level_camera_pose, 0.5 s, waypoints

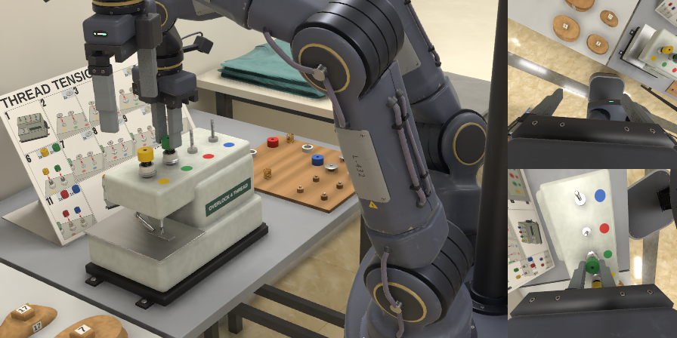R -163 569 1313, 0 100 0, 74 0 -67, 24. L -166 378 982, 0 100 0, 28 0 96, 110. Base. Camera 808, -1 43 90, 100 3 0
R459642578500600500574500433024 L459595495500600500528500596110 B500500500

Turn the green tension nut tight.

R459642578500600500539500408015 L459594495500600500528500596110
